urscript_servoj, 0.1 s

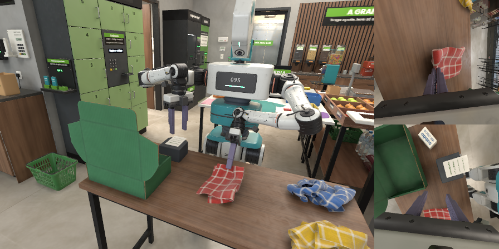R joints 89 42 -75 108 94 -104 0, 428 -178 202, 0 0 -100, -91 41 0, 60. L joints 74 20 -110 131 28 -100 26, 381 59 45, 62 1 -78, 78 1 62, 4. Torso joints 402. Base. Camera 1186 205 558, -85 -38 -36, -42 91 2
servoj([1.5608, 0.7409, -1.3175, 1.8873, 1.6404, -1.8091, 0.0016]) # right
rq_move(135) # right
servoj([1.2937, 0.3511, -1.9156, 2.2938, 0.4826, -1.7406, 0.4620]) # left
rq_move(248) # left
set_torso([0.402])
set_base([0.000, 0.000, 0.0000])

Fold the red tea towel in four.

servoj([1.2556, 0.3289, -1.9653, 2.3111, 0.4059, -1.7813, 0.5106]) # left
rq_move(255) # left
set_base([0.000, 0.000, 0.0002])
